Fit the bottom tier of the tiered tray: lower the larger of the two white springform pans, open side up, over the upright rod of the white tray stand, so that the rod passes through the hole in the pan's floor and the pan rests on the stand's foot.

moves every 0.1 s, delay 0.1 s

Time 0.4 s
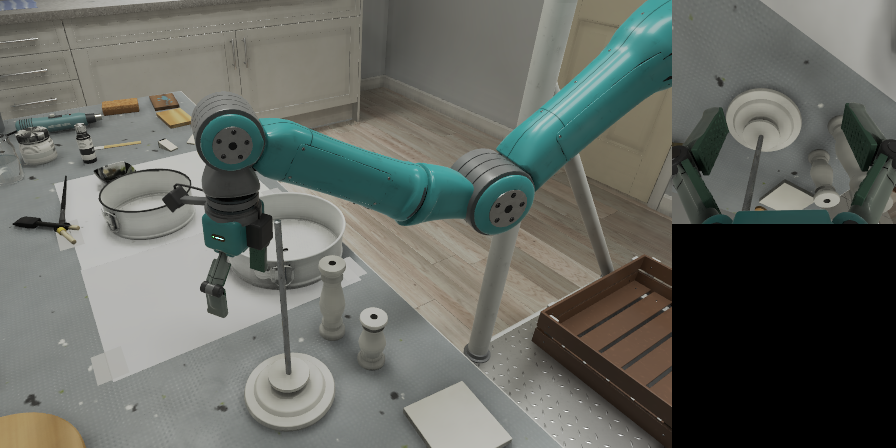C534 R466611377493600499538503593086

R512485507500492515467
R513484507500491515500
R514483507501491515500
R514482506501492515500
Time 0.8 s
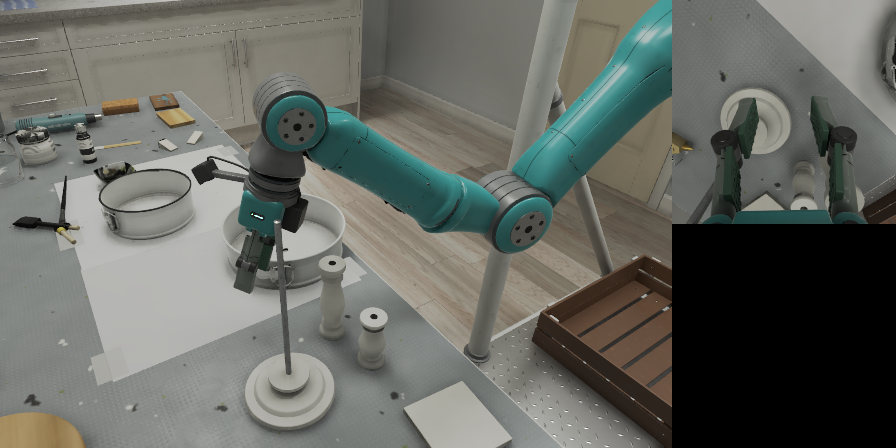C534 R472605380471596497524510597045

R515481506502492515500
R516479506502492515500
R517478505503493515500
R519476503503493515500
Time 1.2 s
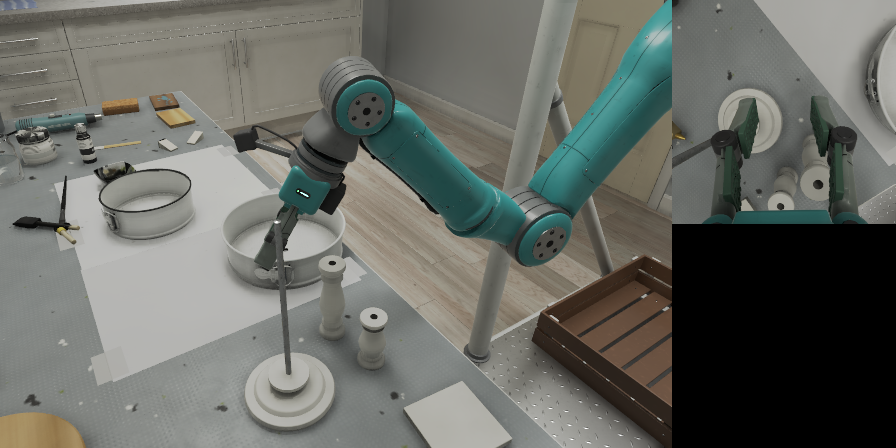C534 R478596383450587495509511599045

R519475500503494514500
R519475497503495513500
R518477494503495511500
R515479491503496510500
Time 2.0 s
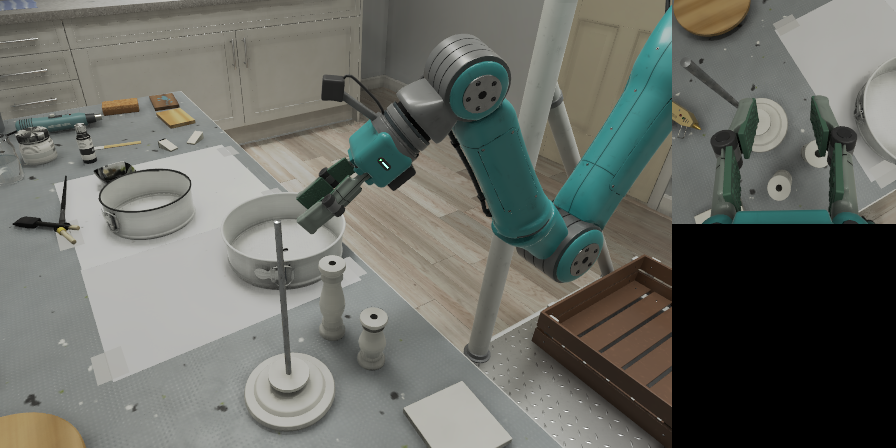C534 R492578375425566493492502600045

R505488474501498504500
R504490473501499503500
R502493477501500502500
R501496484
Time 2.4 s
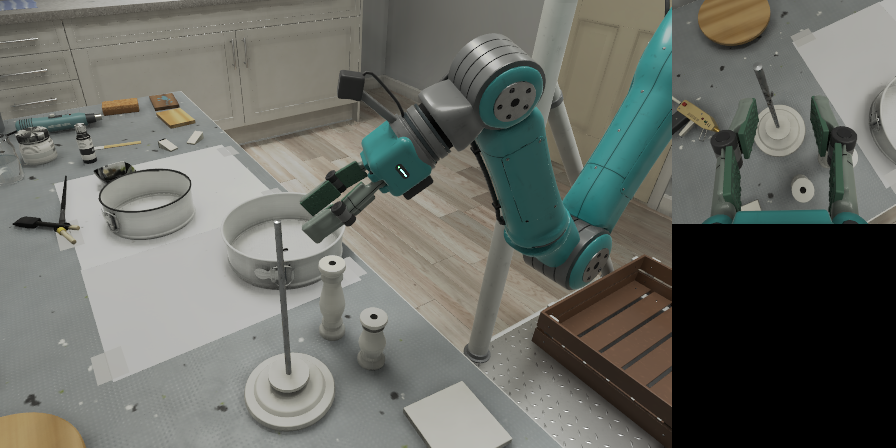C534 R494573364422562492490500600045

R501497491
hold
hold
hold
hold
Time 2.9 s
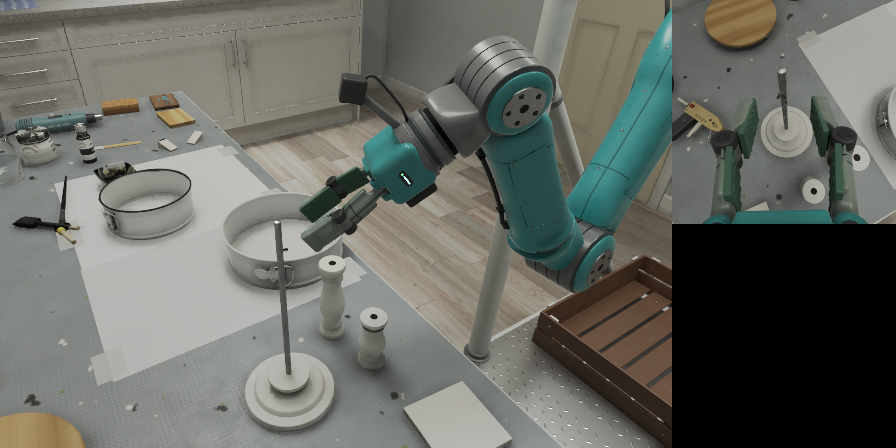C534 R494573360422562493491500600045

hold
R501498502
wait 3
R498501500
R494505499
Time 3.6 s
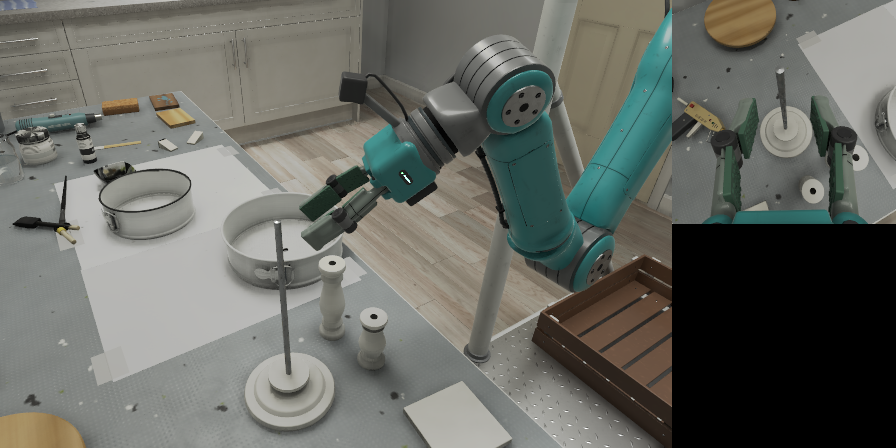C534 R494572360422562493491500600045

R487510499
R482514498
R480516498500499501500
R481516498
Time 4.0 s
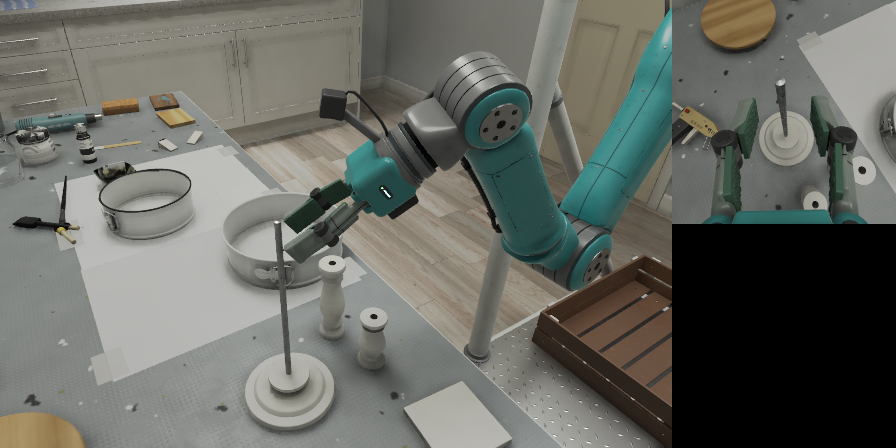C534 R488577359422562493491500600045

R486512499
R492506499
R497501500
hold
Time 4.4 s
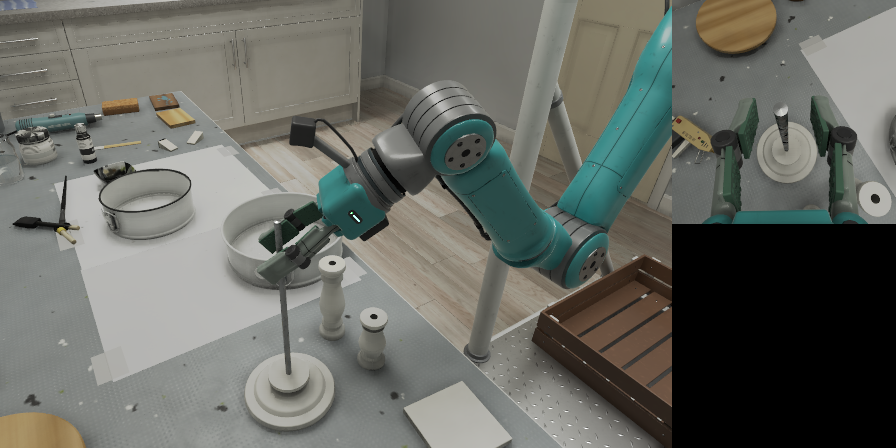C534 R481583359422562492490500599045

R501499501
R501499501500500500460
R501499501500500500460
R501498500500500500460
hold
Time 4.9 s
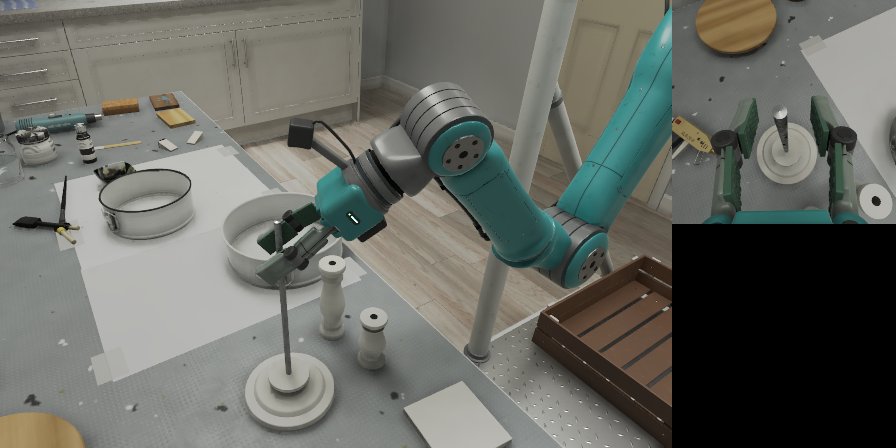C534 R481583359422562492490500599045

hold
R501499501500500500467
hold
hold
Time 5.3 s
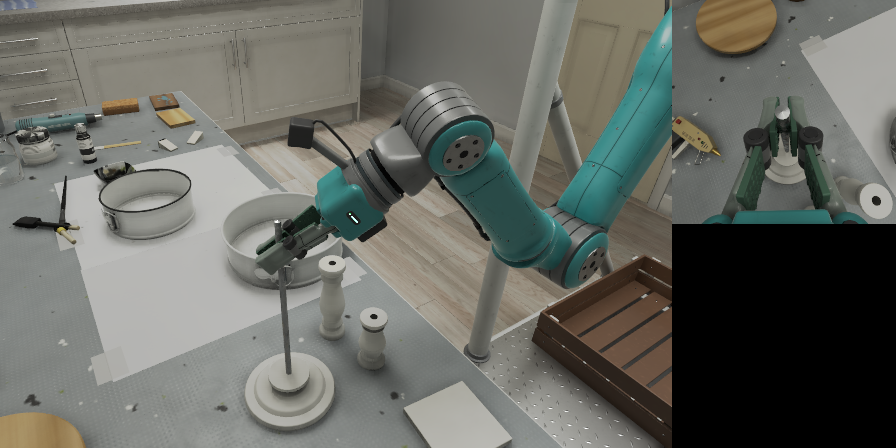C534 R481583359422562492490500599007

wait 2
R500497501
R500494500
R498492499
R497492497
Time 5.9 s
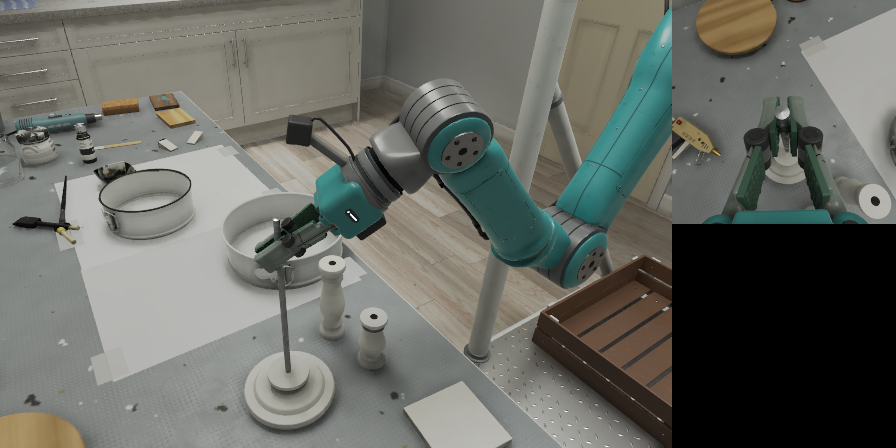C534 R481582358422562492490500599006

R495493496
R493494495
R492497495
R493500495
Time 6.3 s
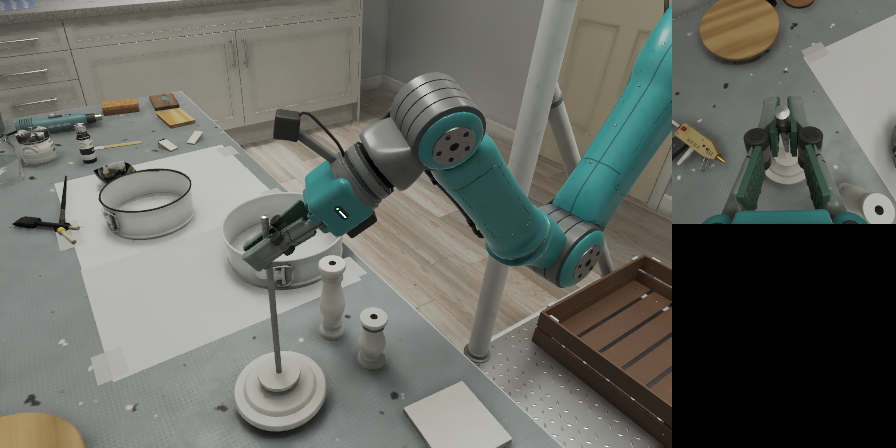C534 R478580357422562492490500599006

R495501496
R497503497
R499504498
R500503500
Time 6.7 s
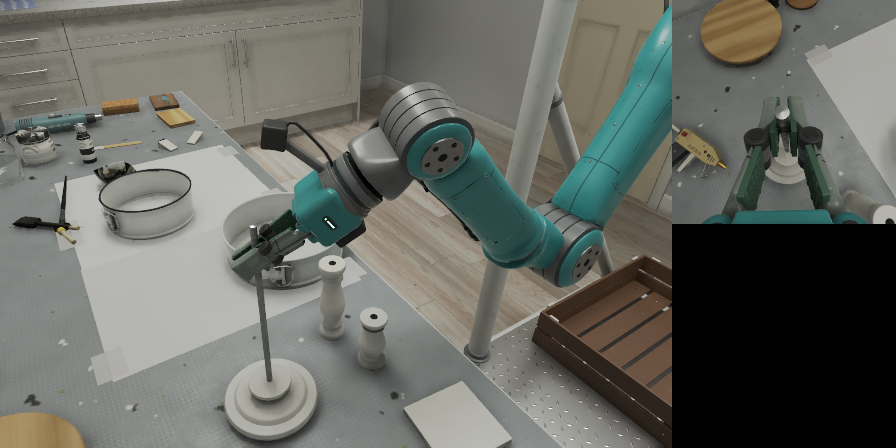C534 R475582355422562492490500599006

hold
R501499501
hold
hold
R501500500500500500539
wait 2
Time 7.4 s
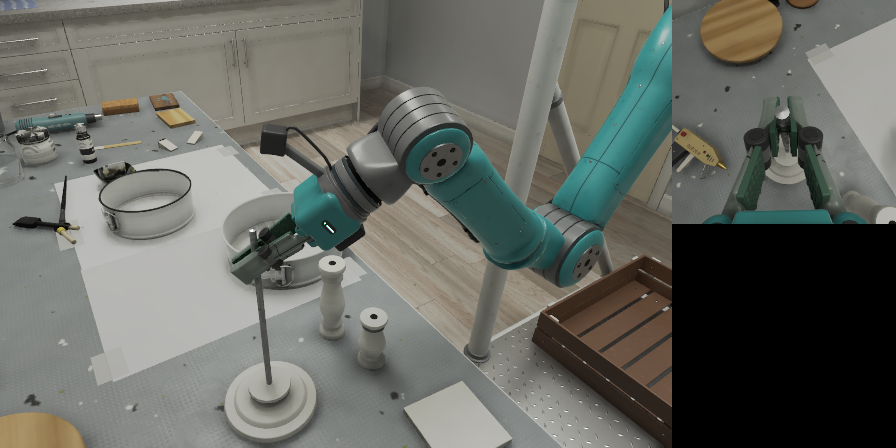C534 R475583354422562492490500599006

hold
hold
R501498501
hold
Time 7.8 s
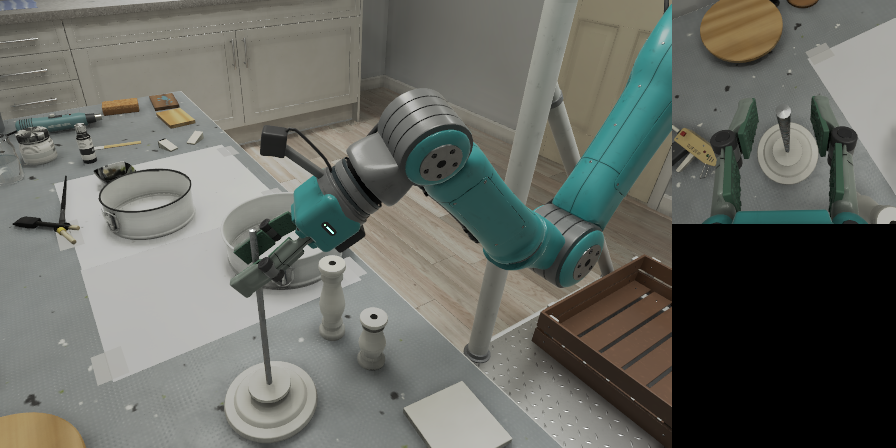C534 R475583354422562492490500599046

hold
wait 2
R505498501
R512497502500501500500
R523495503499504498500
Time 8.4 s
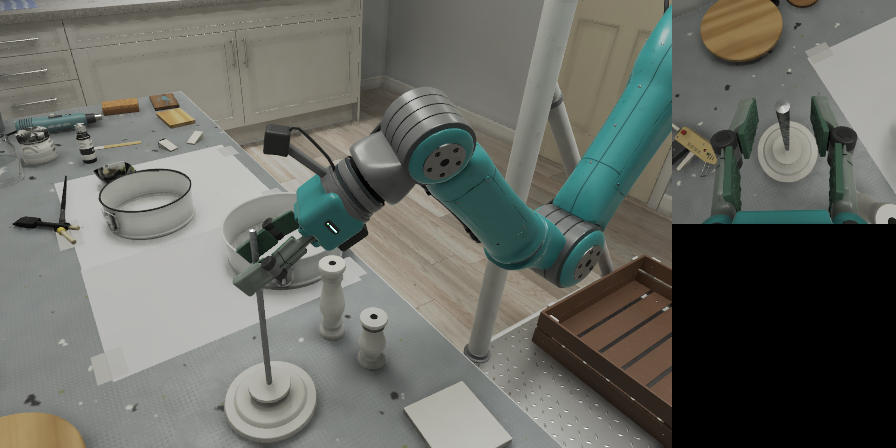C534 R476583355422562492490500599046

R531495505499507497500
R530495508500509496500
R526496511500509496500
R515498521500511495500
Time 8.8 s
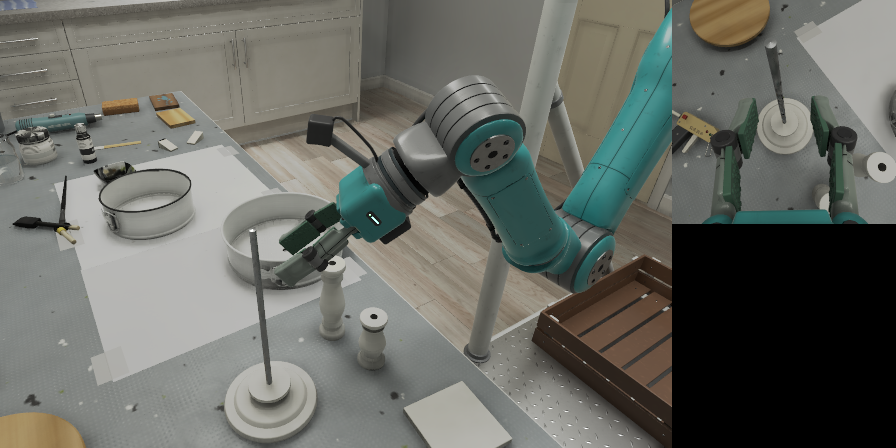C534 R489581357424565500500501600046

R504501531500513495500
R494502536499514495500
R488504537500516494500
R485504536500517494500
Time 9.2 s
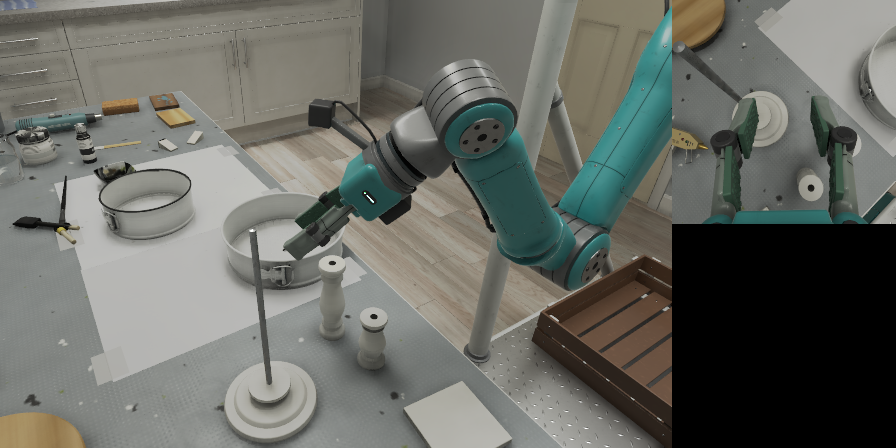C534 R490582368429570511517501599046

R484504534500517495500
R484506532501517496500
R483508530502517497500
R483510528502517497500
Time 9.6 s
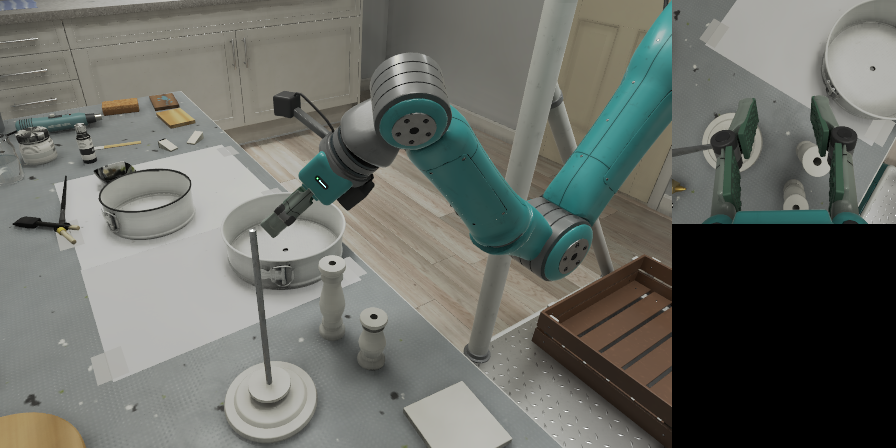C534 R482586385442575531545498589046

R483511527502517498500
R483513526502517498500
R483514526502517498500
R483516525503517499500
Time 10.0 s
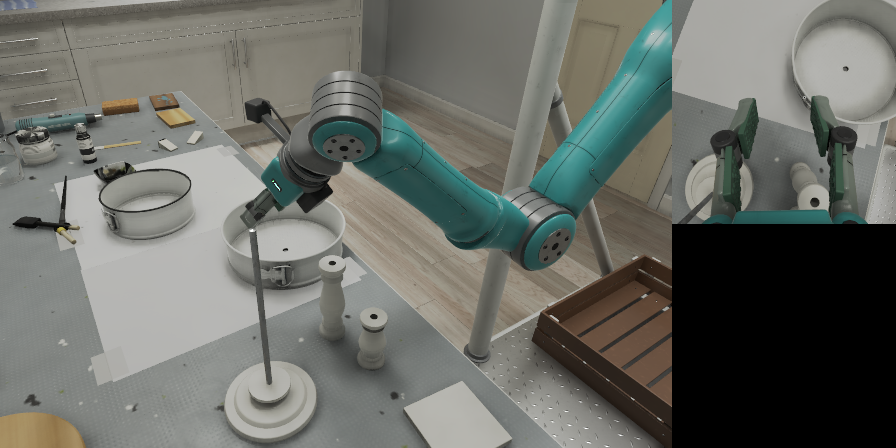C534 R473592397455576547567494574046

R482517525503517500500
R481518525504516500500
R480519525504516500500
R479523525504516500500
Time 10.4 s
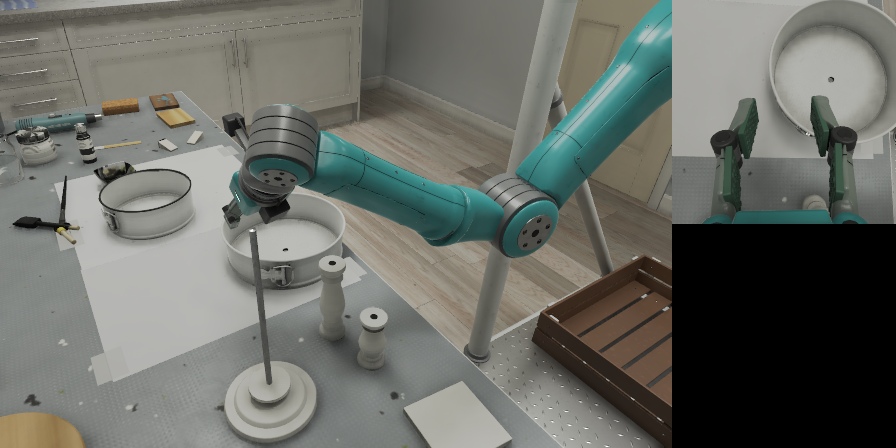C534 R465600408470573561584489554046

R478524526504516501500
R479523523504513501500
R482520519504510501500
R487514513502506501500
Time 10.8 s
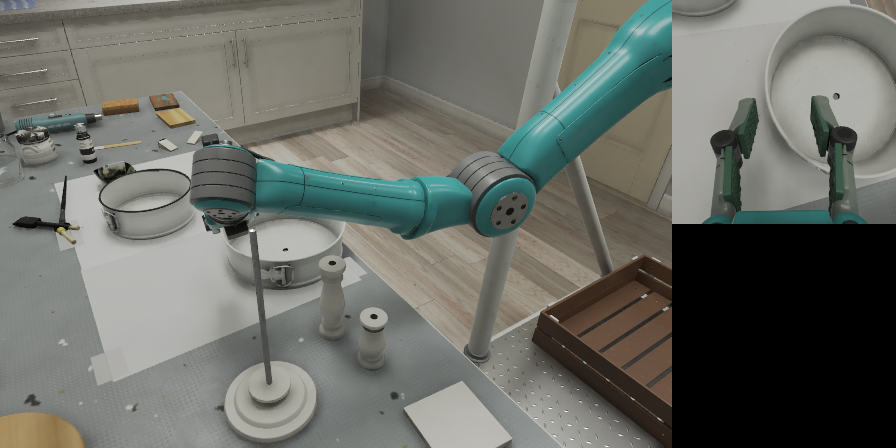C534 R455611419485569571594486533046

R493508508501503501500
R498503503500501501500
R500500500
hold
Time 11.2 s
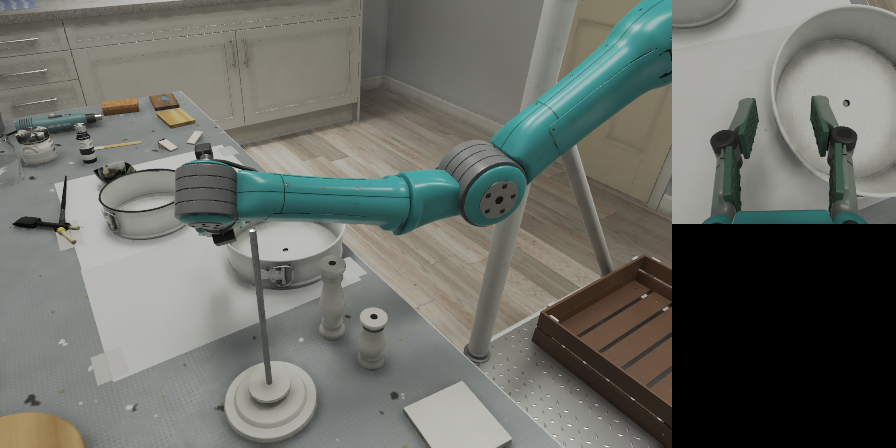C534 R452615422488567573595487528046

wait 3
R501498499
R501498498
hold
hold
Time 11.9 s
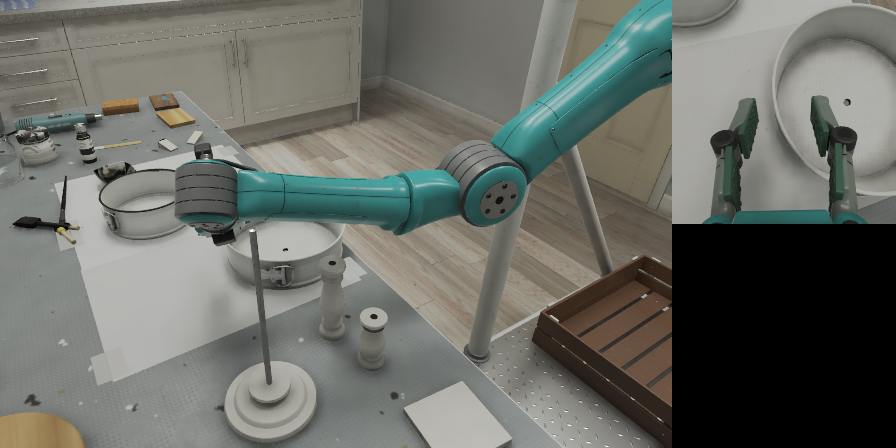C534 R452615422488568573595487528046

hold
R500501503
R498504507
R495508512
R493511516
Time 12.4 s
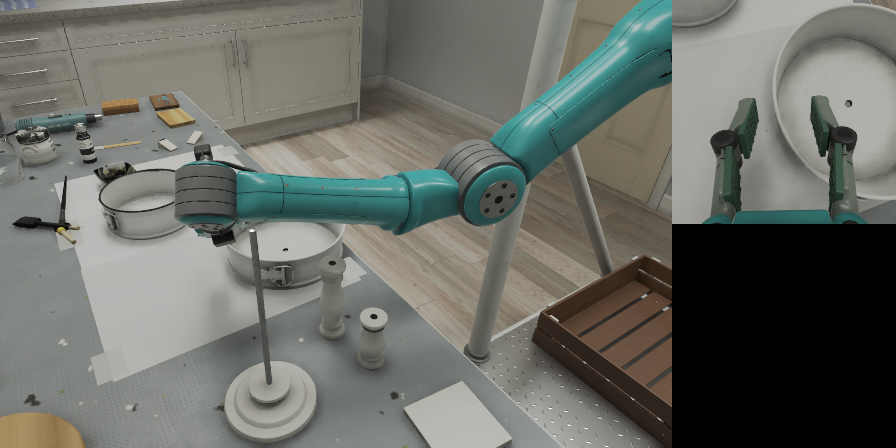C534 R452616423488568573595487528046

R494515517
R495517516
R498518512
R499518510
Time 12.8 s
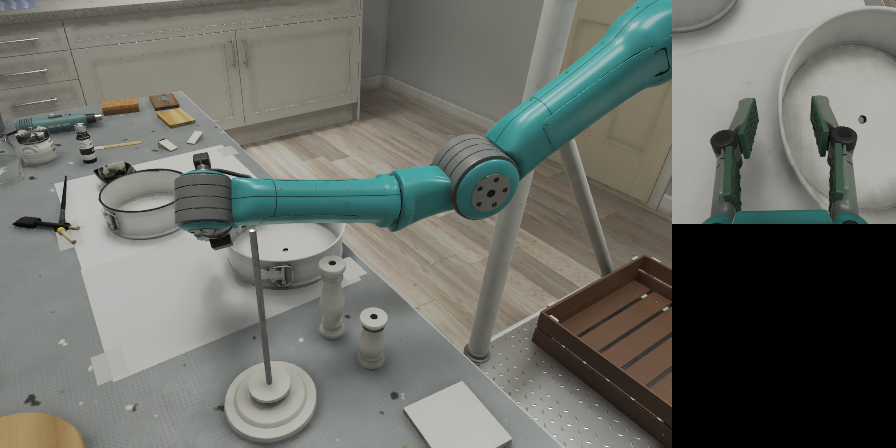C534 R449623430488568573595487528046

R500515507
R501509504
R501503502500499500500
hold
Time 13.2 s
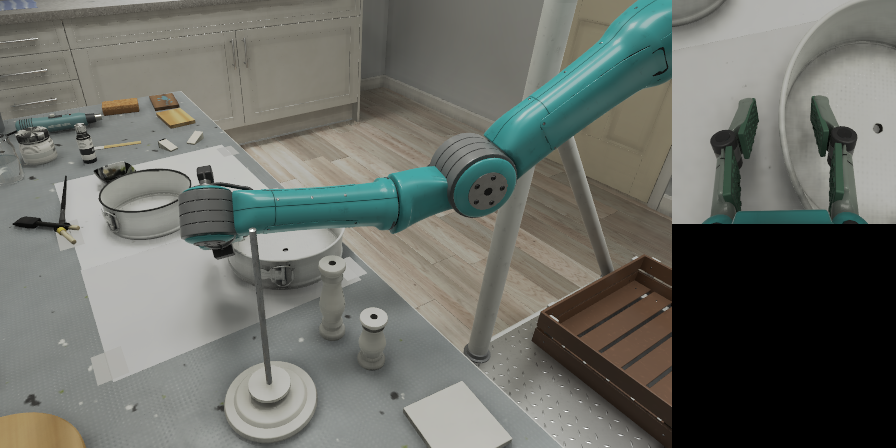C534 R448630433488568573595487528046

hold
R501499500500500500460
R501499500500500500460
R501498500500500500460
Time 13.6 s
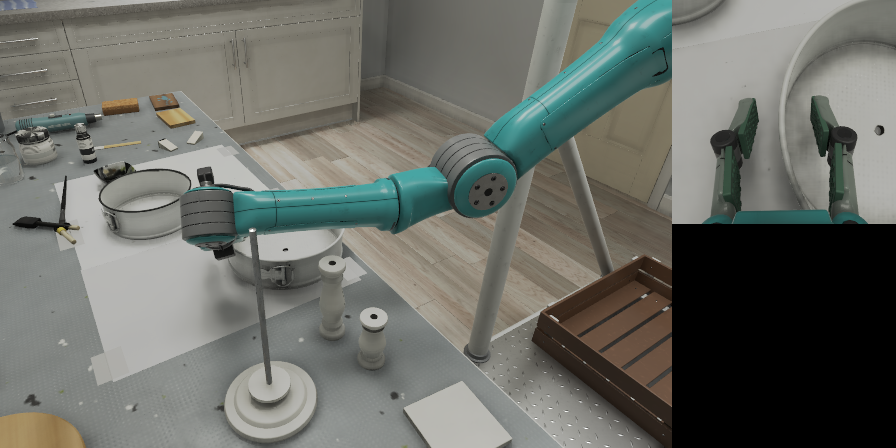C534 R448630434488568573595487528046

hold
hold
R501498500500500500462
hold
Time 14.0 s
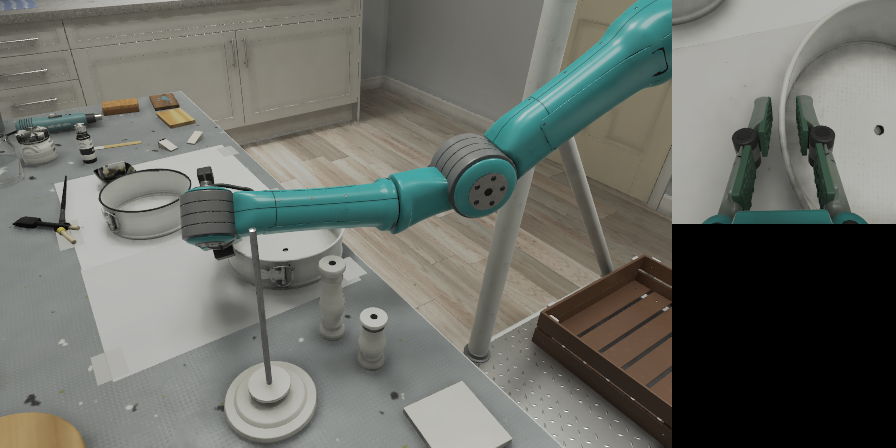C534 R448630433488568573595487528011

hold
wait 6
R501498501
hold
hold
